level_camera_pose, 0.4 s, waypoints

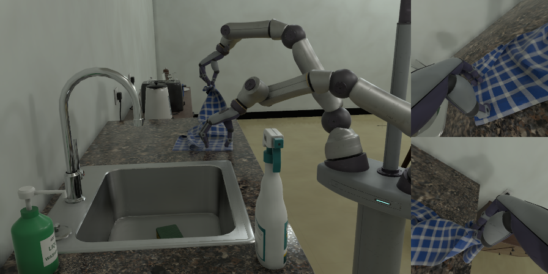R 6 297 1886, 1 100 0, -98 1 22, 0, tips 15 35 136, 22 50 136, 5 51 137, -12 52 134. L 27 458 1473, -12 99 3, 99 12 3, 57, tips 17 -12 135, 26 -85 138, 6 -86 138, -15 -86 134. Camera 1387, -1 28 96, 100 3 0
R502574722501600500402501522000t500500500i500500500m500500500r500500500 L507614618488599503599512503057t500500500i500500500m500500500r500500500

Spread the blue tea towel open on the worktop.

Rt505535485i499482490m500491494r500500499 L510617618492600501600508504063t500505502i500501500
